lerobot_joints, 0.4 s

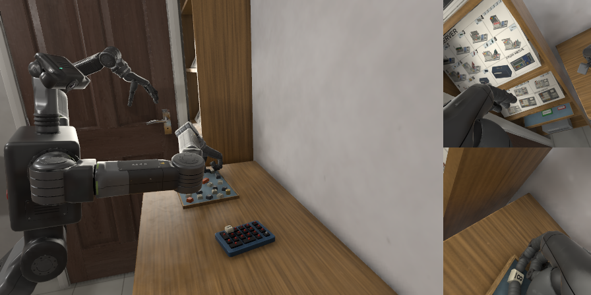R joints 90 11 -78 83 46 -87 70, 601 23 9, 0 0 -100, 100 -2 0, 5, tips 18 32 107, 18 61 108, 6 43 73, -10 40 65, -21 39 59. L joints 5 128 43 109 115 -78 42, 407 275 309, 0 0 -100, -100 0 0, 96, tips 15 12 123, 21 -106 124, 4 -106 125, -13 -107 122, -28 -104 102. Torso joints 190. Base. Camera 118 -959 451, 46 84 -29, 87 -49 -5
{"right_j1.pos": 90.5, "right_j2.pos": 11.0, "right_j3.pos": -78.0, "right_j4.pos": 83.1, "right_j5.pos": 45.7, "right_j6.pos": -86.5, "right_j7.pos": 69.8, "right_grip.pos": 5, "right_thumb_x.pos": 17.9, "right_thumb_y.pos": 31.9, "right_thumb_z.pos": 106.5, "right_index_x.pos": 18.3, "right_index_y.pos": 60.5, "right_index_z.pos": 107.8, "right_middle_x.pos": 6.4, "right_middle_y.pos": 43.3, "right_middle_z.pos": 72.8, "right_ring_x.pos": -9.8, "right_ring_y.pos": 40.2, "right_ring_z.pos": 65.2, "right_little_x.pos": -21.4, "right_little_y.pos": 38.9, "right_little_z.pos": 58.7, "left_j1.pos": 5.4, "left_j2.pos": 127.6, "left_j3.pos": 42.9, "left_j4.pos": 109.5, "left_j5.pos": 115.3, "left_j6.pos": -77.5, "left_j7.pos": 42.3, "left_grip.pos": 100, "left_thumb_x.pos": 15.0, "left_thumb_y.pos": 12.0, "left_thumb_z.pos": 123.1, "left_index_x.pos": 21.1, "left_index_y.pos": -105.6, "left_index_z.pos": 124.2, "left_middle_x.pos": 4.0, "left_middle_y.pos": -106.2, "left_middle_z.pos": 125.3, "left_ring_x.pos": -12.6, "left_ring_y.pos": -106.9, "left_ring_z.pos": 121.5, "left_little_x.pos": -28.2, "left_little_y.pos": -104.4, "left_little_z.pos": 102.2, "t1.pos": 189.8, "forward.pos": 0.0, "left.pos": 0.0, "turn_left.pos": 0.0}

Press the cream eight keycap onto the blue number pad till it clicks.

{"right_j1.pos": 90.5, "right_j2.pos": 11.0, "right_j3.pos": -78.0, "right_j4.pos": 83.2, "right_j5.pos": 45.6, "right_j6.pos": -86.5, "right_j7.pos": 69.8, "right_grip.pos": 0, "right_thumb_x.pos": 19.0, "right_thumb_y.pos": 43.0, "right_thumb_z.pos": 101.4, "right_index_x.pos": 19.8, "right_index_y.pos": 51.1, "right_index_z.pos": 102.7, "right_middle_x.pos": 6.4, "right_middle_y.pos": 43.4, "right_middle_z.pos": 68.6, "right_ring_x.pos": -9.7, "right_ring_y.pos": 40.2, "right_ring_z.pos": 60.7, "right_little_x.pos": -20.0, "right_little_y.pos": 39.0, "right_little_z.pos": 54.4, "left_j1.pos": 5.4, "left_j2.pos": 127.6, "left_j3.pos": 42.9, "left_j4.pos": 109.5, "left_j5.pos": 115.3, "left_j6.pos": -77.5, "left_j7.pos": 42.3, "left_grip.pos": 100, "left_thumb_x.pos": 15.0, "left_thumb_y.pos": 12.0, "left_thumb_z.pos": 123.1, "left_index_x.pos": 21.1, "left_index_y.pos": -105.6, "left_index_z.pos": 124.2, "left_middle_x.pos": 4.0, "left_middle_y.pos": -106.2, "left_middle_z.pos": 125.3, "left_ring_x.pos": -12.6, "left_ring_y.pos": -106.9, "left_ring_z.pos": 121.5, "left_little_x.pos": -28.2, "left_little_y.pos": -104.3, "left_little_z.pos": 102.2, "t1.pos": 189.9, "forward.pos": -0.2, "left.pos": -0.1, "turn_left.pos": 0.0}
